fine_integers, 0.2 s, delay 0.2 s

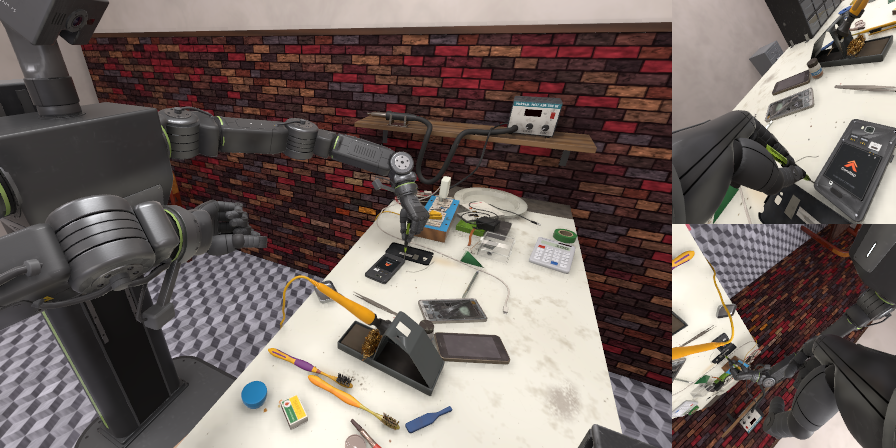R 486 -5 316, 60 76 -24, -79 54 -29, 16, tips 14 20 91, 14 59 92, 5 37 62, -8 34 56, -18 33 50. L 574 479 82, -3 -16 -99, -83 55 -7, 0, tips 16 -29 104, 14 -46 106, 5 -38 53, -8 -34 48, -17 -32 45. Camera 762 -319 558, -40 78 -48, 89 46 0
48600,-502,31627,-10340,15109,4274,1552,1398,1956,9082,1416,5863,9172,543,3674,6213,-834,3383,5568,-1814,3321,4995,57405,47871,8156,14319,-26731,2002,0,1623,-2905,10445,1376,-4551,10571,532,-3769,5294,-804,-3425,4801,-1707,-3153,4539

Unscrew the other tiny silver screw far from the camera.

48518,-520,31658,-10339,15102,4281,1535,1416,1886,9121,1474,5886,9174,545,3609,6197,-838,3386,5538,-1756,3305,4986,57374,47844,7680,13855,-26942,1939,0,1601,-4934,9616,1757,-2471,9576,532,-3772,5290,-817,-3435,4769,-1693,-3231,4507
